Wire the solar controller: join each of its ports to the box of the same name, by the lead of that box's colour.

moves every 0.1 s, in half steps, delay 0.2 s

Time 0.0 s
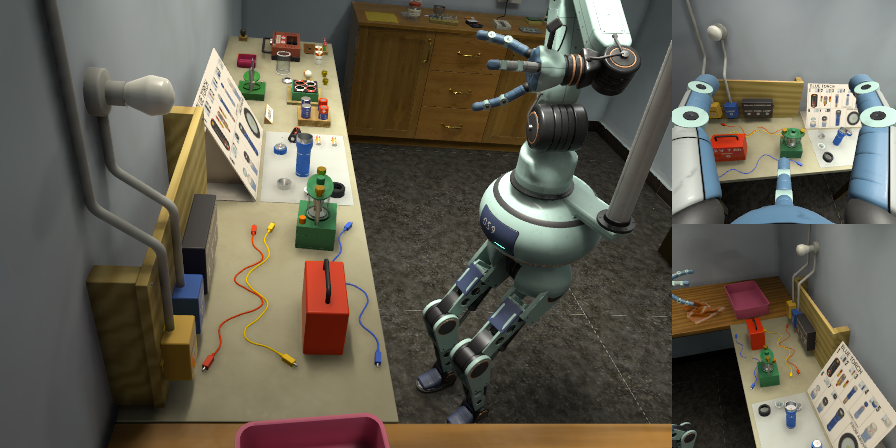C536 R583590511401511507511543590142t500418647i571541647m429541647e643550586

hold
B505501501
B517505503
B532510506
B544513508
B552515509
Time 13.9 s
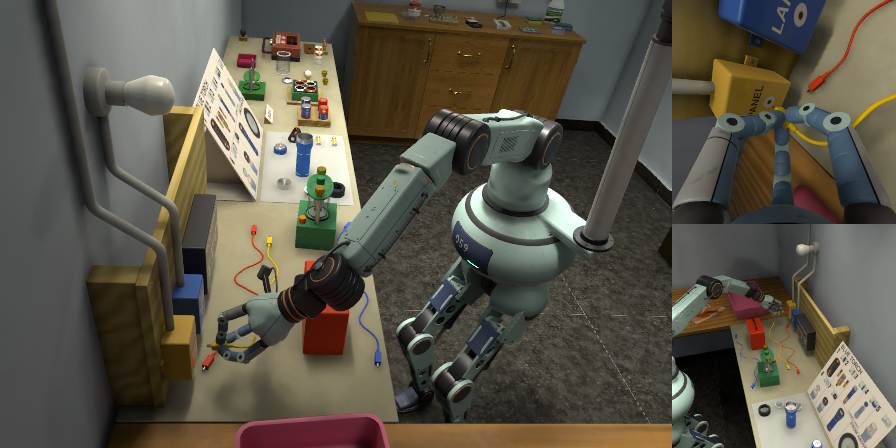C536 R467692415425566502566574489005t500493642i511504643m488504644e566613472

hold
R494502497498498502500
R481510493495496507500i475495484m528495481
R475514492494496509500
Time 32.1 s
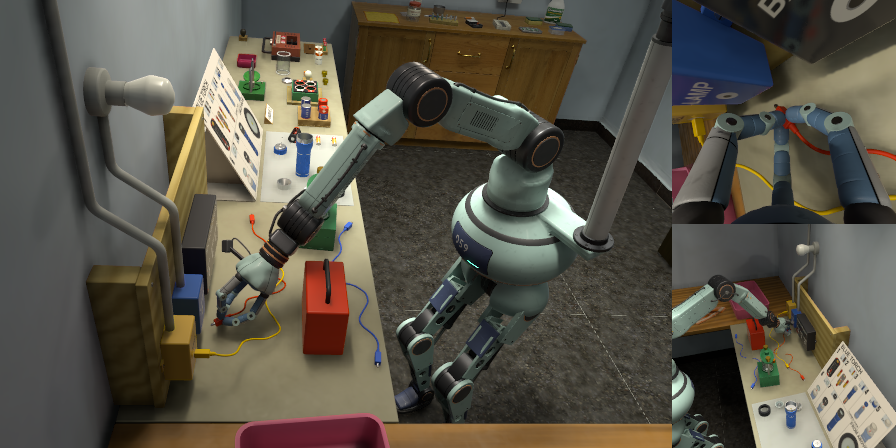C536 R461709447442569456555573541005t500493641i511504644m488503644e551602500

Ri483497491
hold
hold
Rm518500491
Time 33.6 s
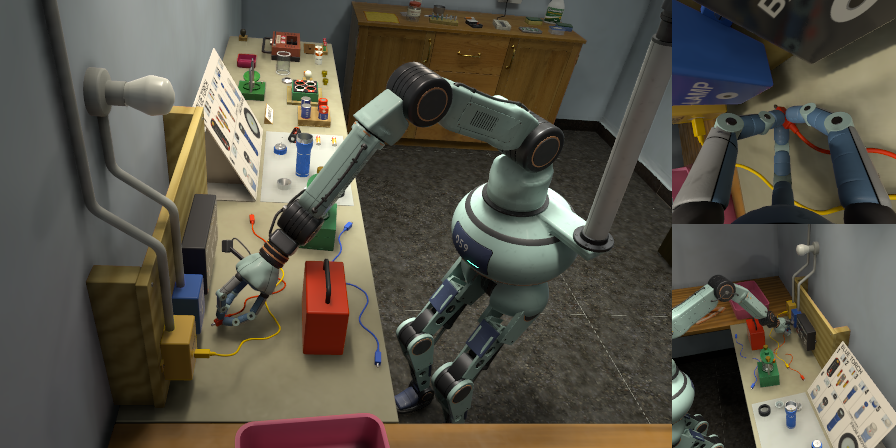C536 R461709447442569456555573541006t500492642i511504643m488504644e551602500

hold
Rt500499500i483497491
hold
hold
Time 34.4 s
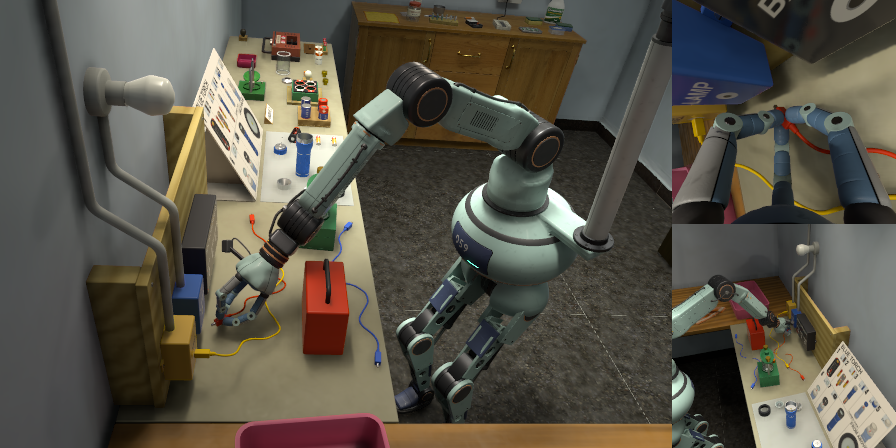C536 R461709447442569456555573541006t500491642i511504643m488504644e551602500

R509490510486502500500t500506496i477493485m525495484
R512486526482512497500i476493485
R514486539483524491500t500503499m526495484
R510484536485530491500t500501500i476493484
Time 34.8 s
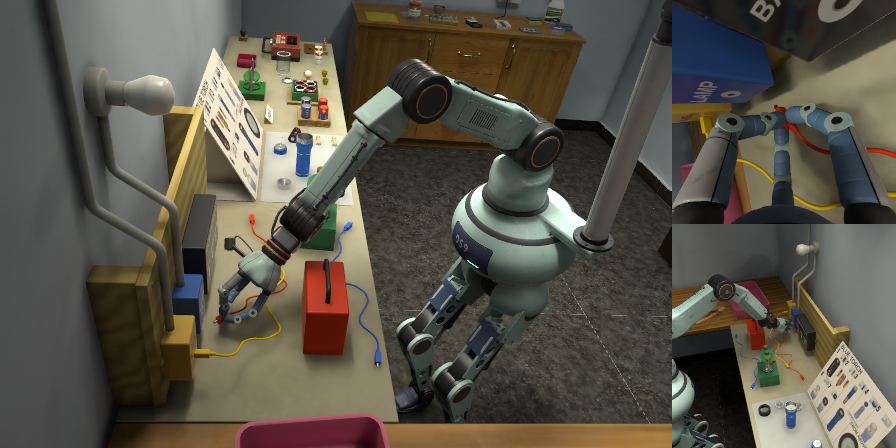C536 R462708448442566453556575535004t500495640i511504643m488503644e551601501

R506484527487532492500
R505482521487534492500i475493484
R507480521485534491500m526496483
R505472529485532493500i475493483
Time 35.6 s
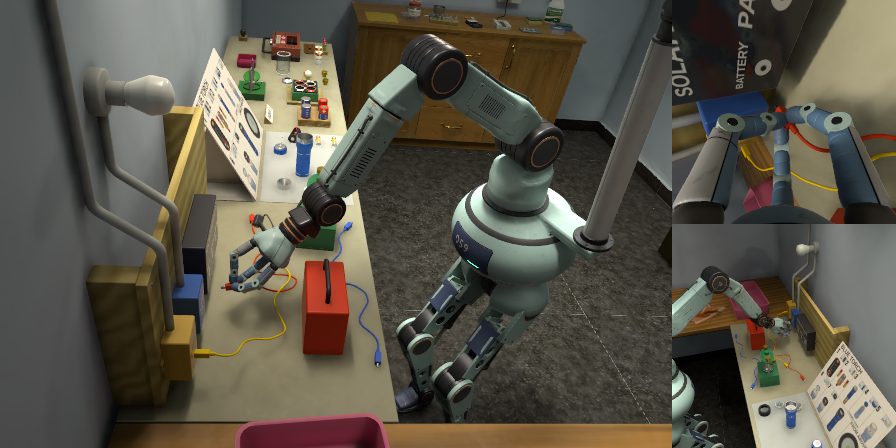C536 R465698463430563467569571487003t500495640i511504643m488503644e556589504

R491484531491512505500t500501499
R495492517
Rt500501499m527496482
hold
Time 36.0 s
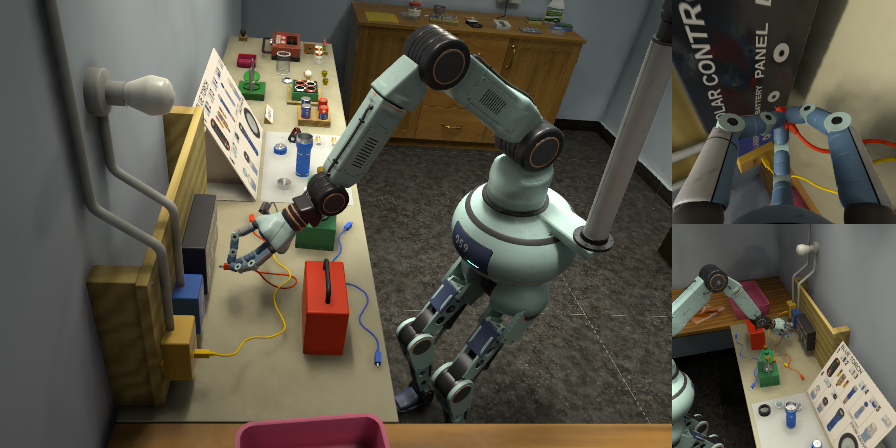C536 R463694471424559471565571474004t500494641i511504643m488503644e557586507

Ri475494484
Rt500501500
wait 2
Rm528496482
hold
R498502500m528497482
R489506494498502500500i476494484
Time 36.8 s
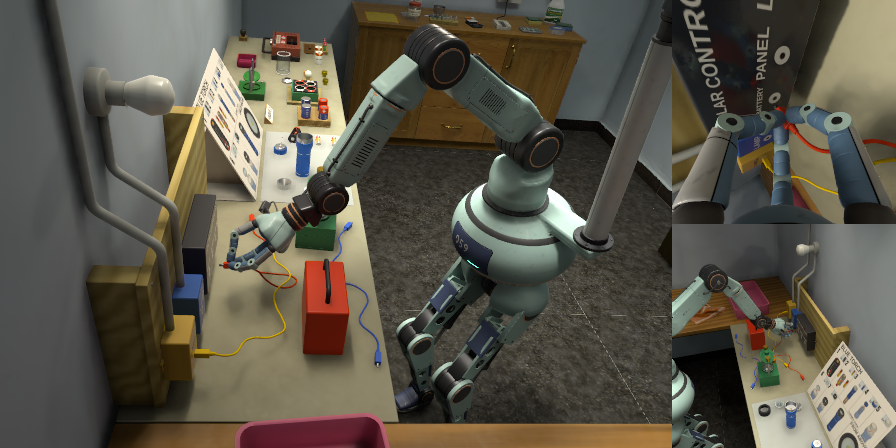C536 R463693472424558471565571473005t500493642i511504643m488503644e557586507

R481512491496502501500
R481512491
R485510495498500500500m527497482
R492506497t500501499i476495485
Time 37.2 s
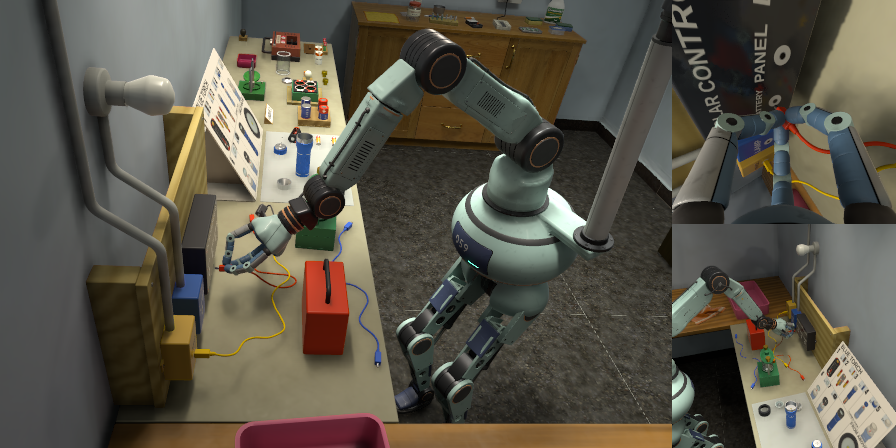C536 R460695470423557471564571472005t500493642i511504643m488503644e556588507

R494504499
R496502499m528497482
R496502499
R492502499
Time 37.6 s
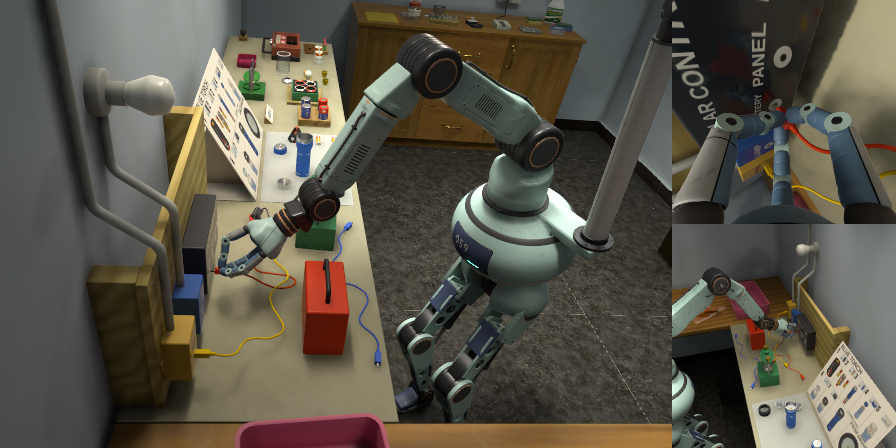C536 R458696470424557470565571471005t500493642i511504643m488503644e554590507

R488502498
R486500498m527498483
R484500497
R484502499t500500501
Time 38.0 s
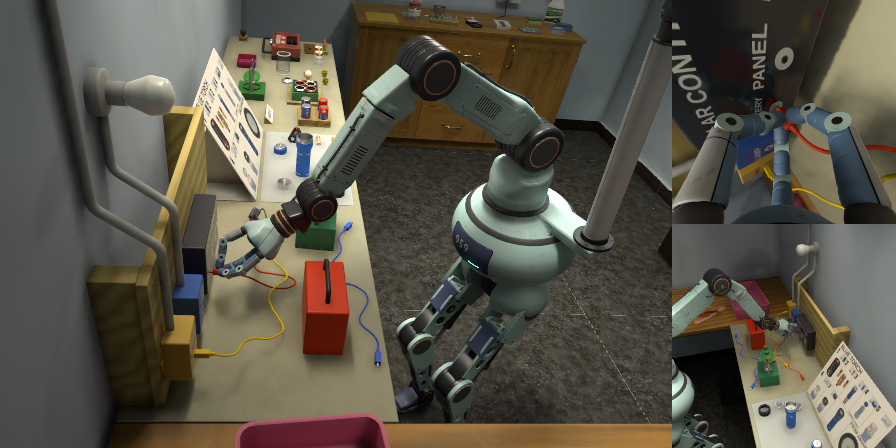C536 R457697470424558470565571471005t500493641i511504643m488503644e554591506

R486502500i477494486
hold
hold
hold
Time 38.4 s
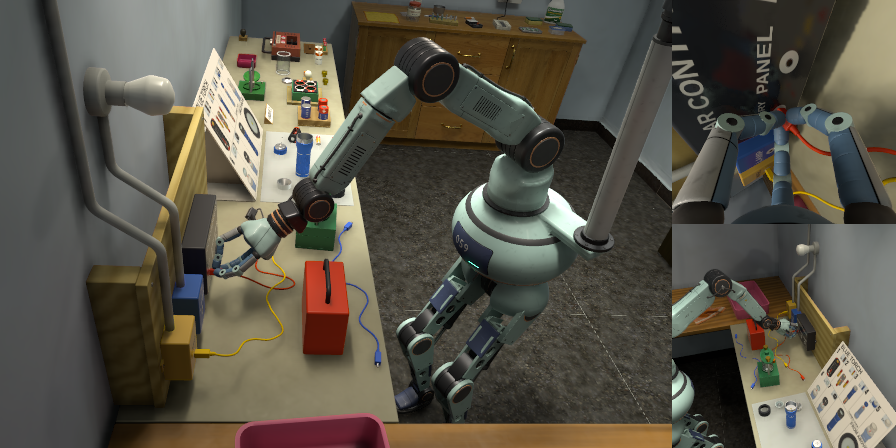C536 R455697469424558470565571471005t500493642i510505642m488503644e553592507

R498500500
R504500501m528498483
Ri476493485m528498482
R502500500m529498482
hold
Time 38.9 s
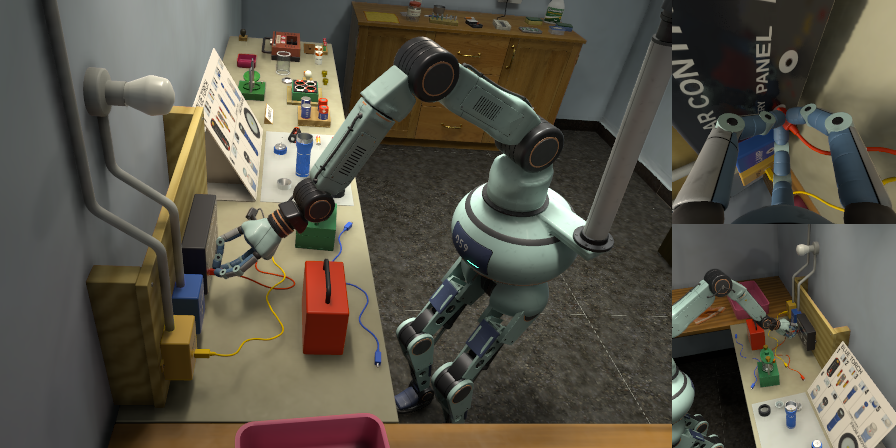C536 R456697469424557470564571471005t500493642i511505643m488503644e553592507

R502500500
Ri482493489m522495486
Ri493498497m508499496
R502500500t500499500i501501500m499501500
Rt500497500i502502500m498503500
Rt500496500i503502500m498503500
Ri502502500
Rm499501500
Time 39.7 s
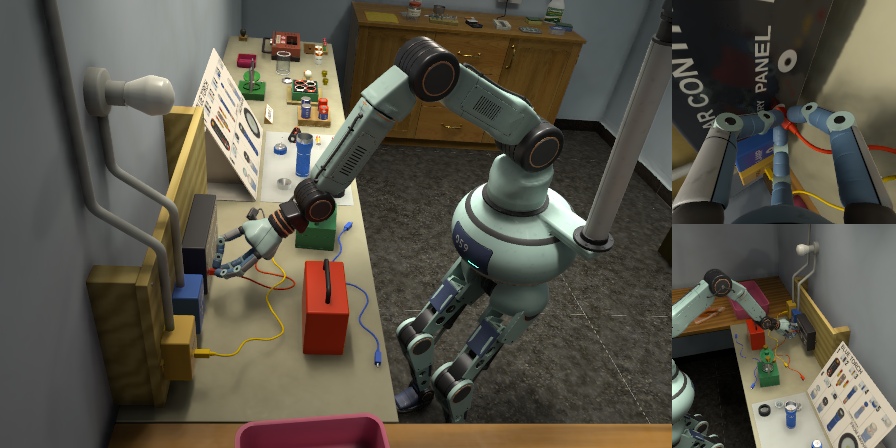C536 R456697469424557470564571471010t500491642i513506643m485504644e553592506

Ri498500500
Rt500495502i501501501m498502501
Rt500493503i503502503m498504502
R502498500t500493503i504503503m498504502
R506496503t500495502i503503502m498503501
R510494504t500497501i502502501
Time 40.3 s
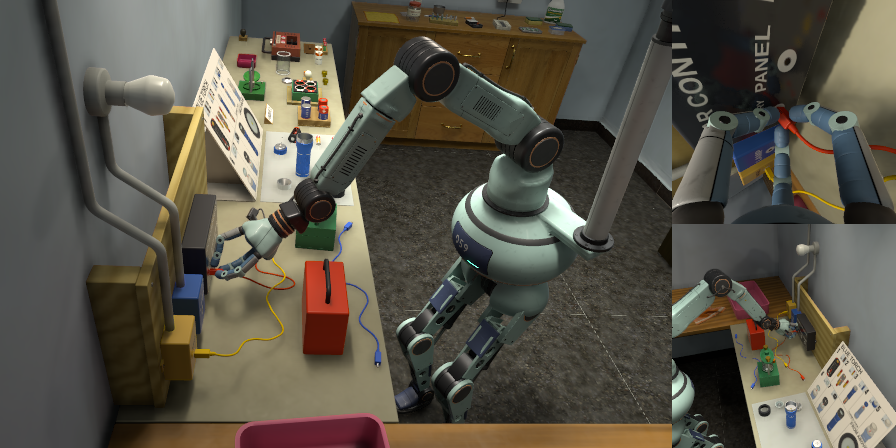C536 R456697469424557470564571471018t500484644i515508644m483507645e553592506

R515488507500498498500t500498501
R523478508503492494500
R535466508504488490500
R546458506504484488500
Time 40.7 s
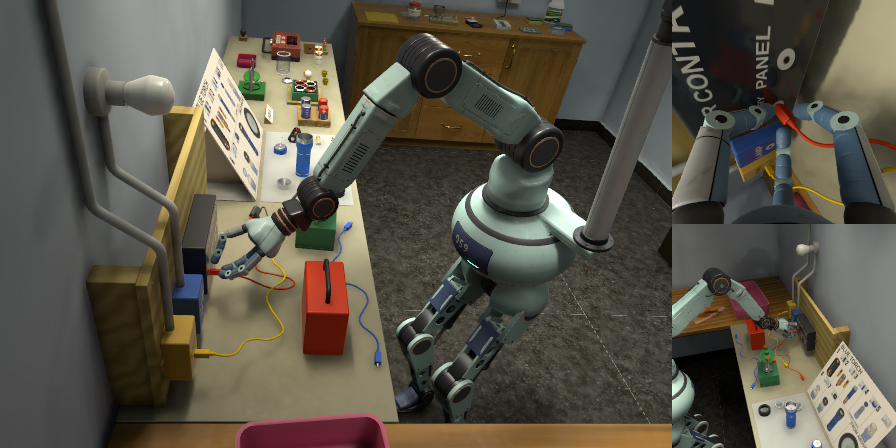C536 R458695470424558470565571472026t500479646i518510646m482510646e555590507

R555452497502482488500
R559450488502482490500
R560450480502482490500
R565450473504482488500
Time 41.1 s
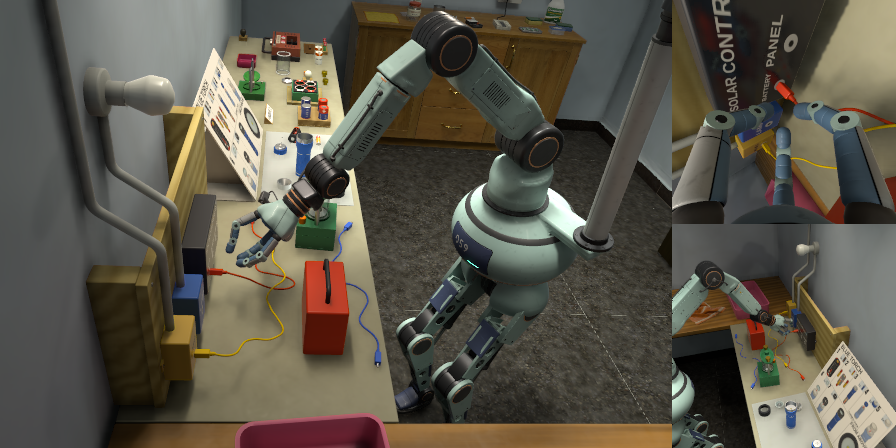C536 R466688471431563465571567480026t500479647i518510646m481510646e561579511

R570450469508482489500
R573452466513484492500
R578454460521488495500
R580462459529492499500
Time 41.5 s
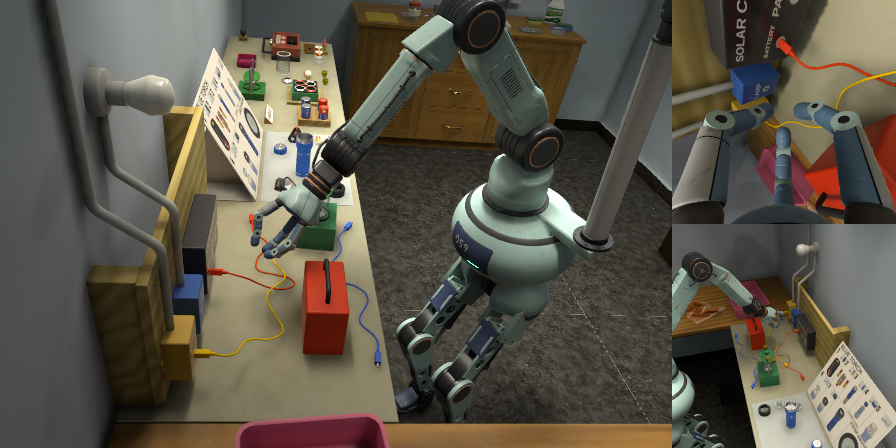C536 R482676466442570458579561493026t500479647i518510646m481510646e572568513

R575472462530494503500
R566480467527496507500
R568488469523496510500
R577494466516492511500
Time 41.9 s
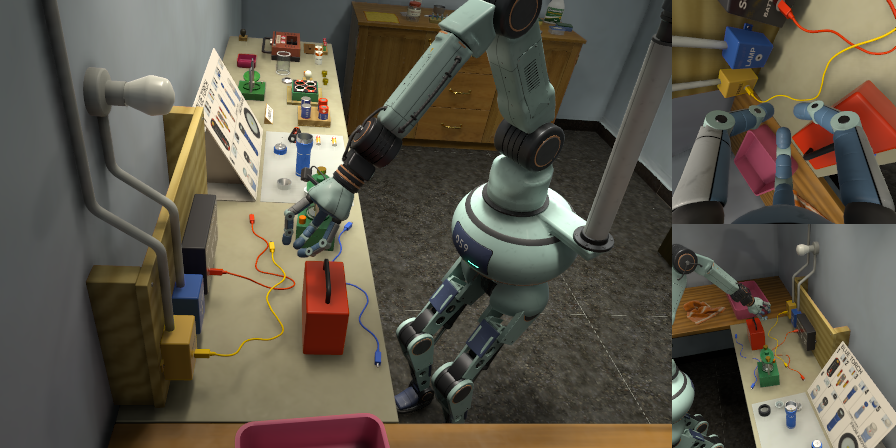C536 R498667458445577468579561509026t500479647i518510646m481510646e586559511

R581506465511488510500
R577520466507488509500
R568534467503488507500
R562550468503486505500
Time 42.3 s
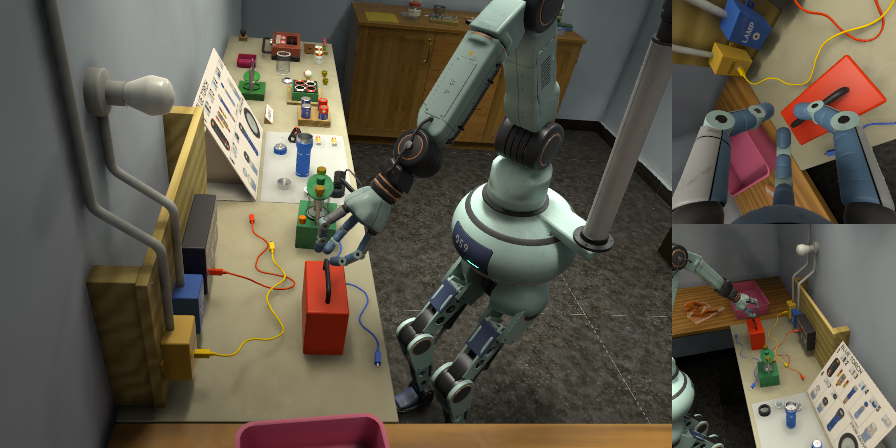C536 R514666451440576475573565522026t500479647i518510646m481510646e595556509

R560562472502486502500
R559574473501484504500
R557580475501484506500
R555584477499484506500
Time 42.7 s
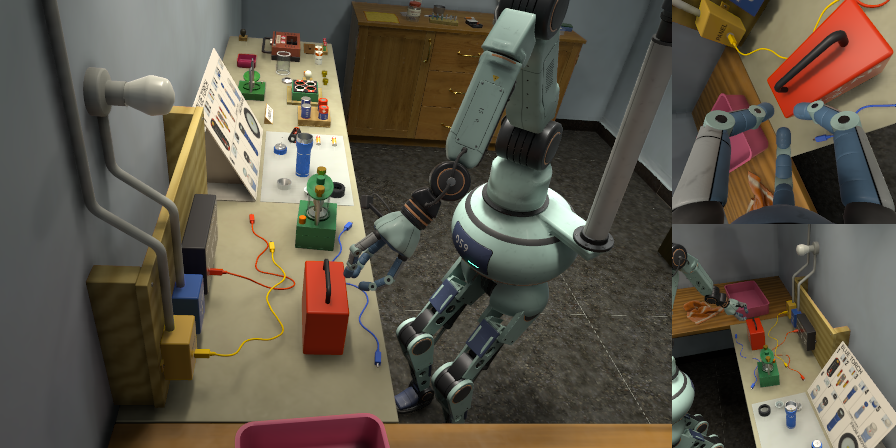C536 R528675444439574471568567530026t500479647i518510646m481510646e595558503

R552582480497484506500
R545574483495484505500
R537562488495486505500
R528546492497490504500
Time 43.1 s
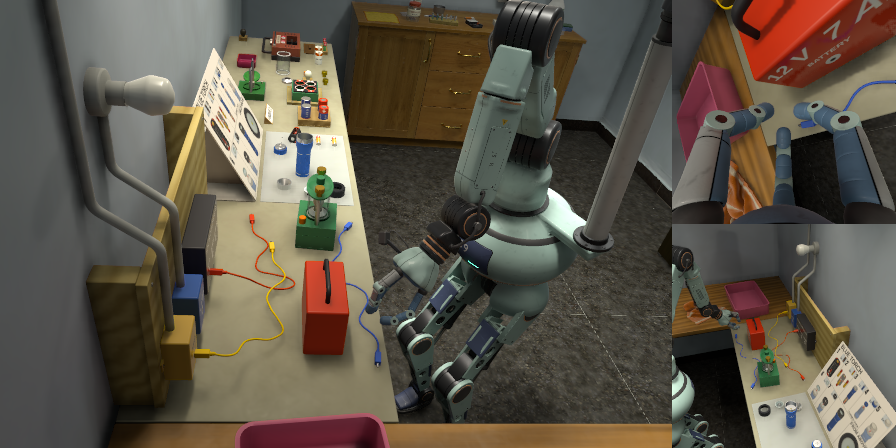C536 R539691439439571465561570537026t500479647i518510646m481510646e591567489

R517528497498494502500
R506510499
R502504502
hold
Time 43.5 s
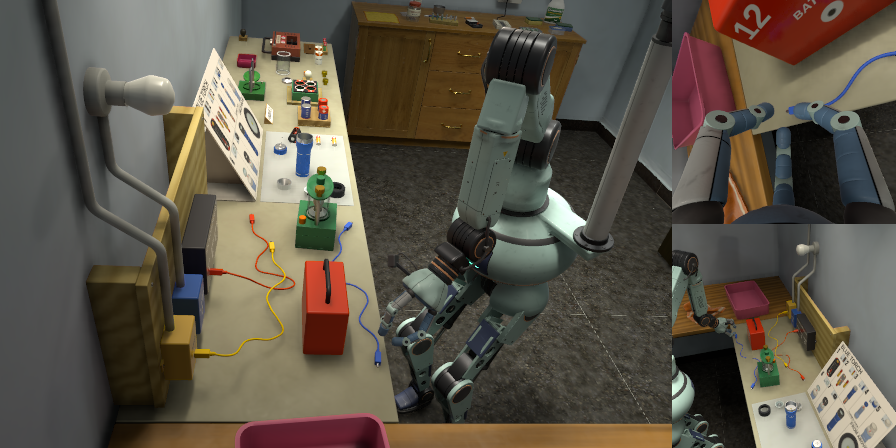C536 R546703436441568457555573540026t500479647i518510646m481510646e588576481

R500500500
B500499501
B501495506
B502489513
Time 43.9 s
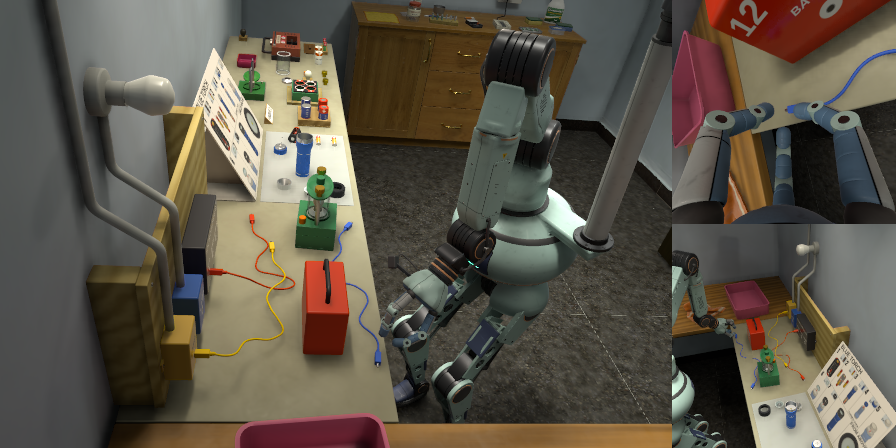C536 R547704436441568457555573540026t500479647i518510646m481510646e588576480

B504482520
B506476526
B507472531
B508469535
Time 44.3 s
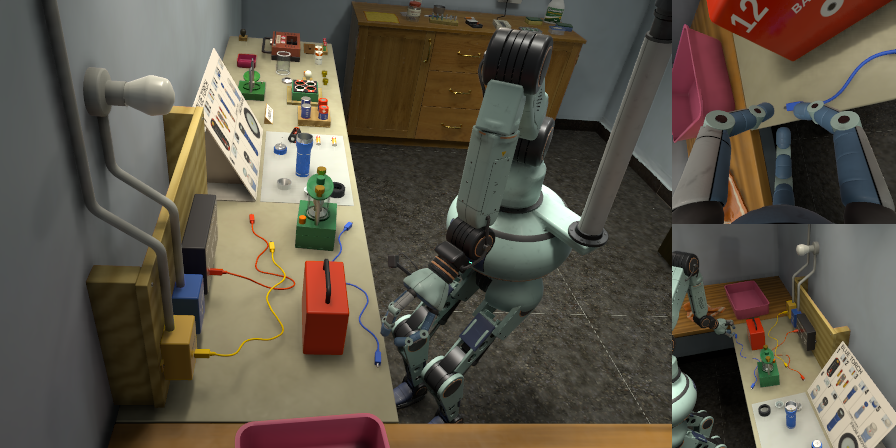C536 R547704437443568454553573542026t500479647i518510646m481510646e587576482

B509467539
B509466540
B509465540
B509466538
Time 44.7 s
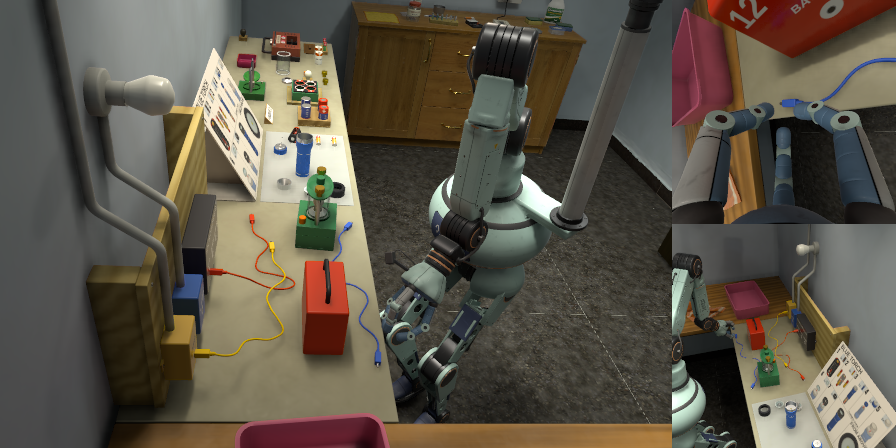C536 R549704440447568449549573547026t500479647i518510646m481510646e583576489

B508469535
B507472532
B506477527
B505482521
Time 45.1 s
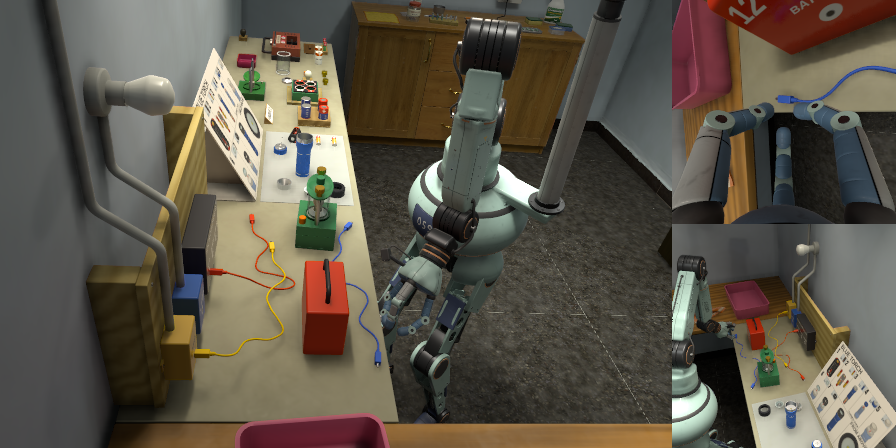C536 R549704443453568443544573552026t500479647i518510646m481510646e578576495

B503488514
B501495506
hold
hold
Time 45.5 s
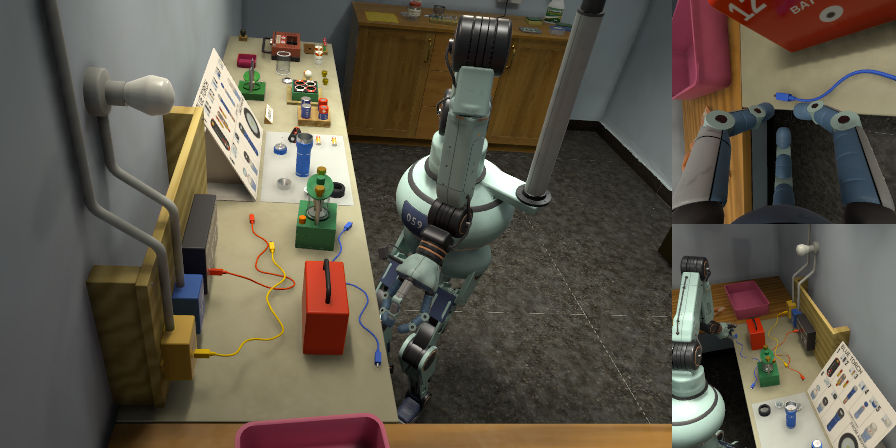C536 R550704444458568440540573555026t500479647i518510646m481510646e575576499

hold
hold
hold
hold
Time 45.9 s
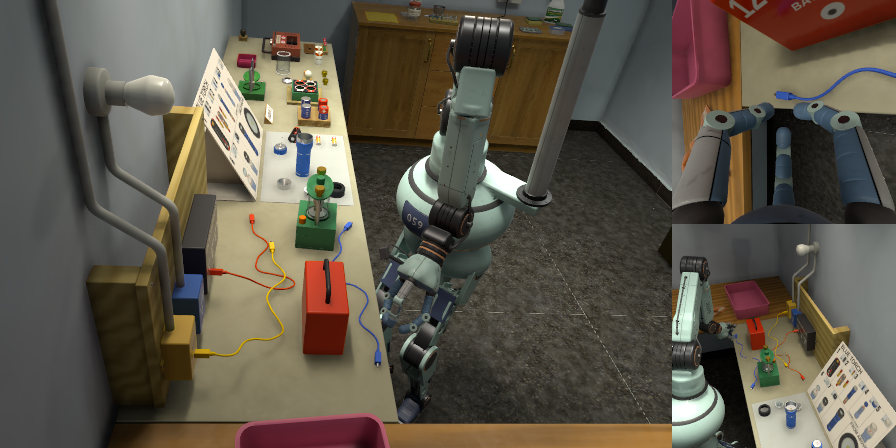C536 R550704444457568440540573555026t500479647i518510646m481510646e575576499

R494502490
R486502479
R480502474500498500500
R480502474
